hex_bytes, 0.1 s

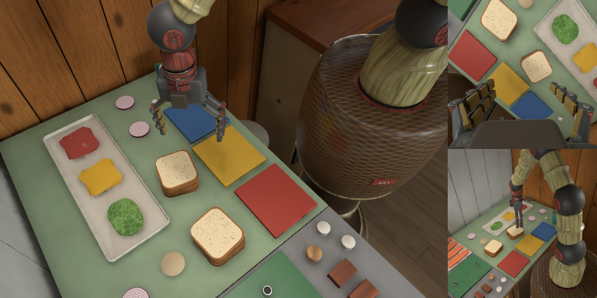R -79 585 481, 4 100 -1, -99 4 9, 123. Base. Camera 759, 0 80 59, 100 0 0

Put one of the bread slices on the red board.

8A77D285683F8148BF5EB800800800
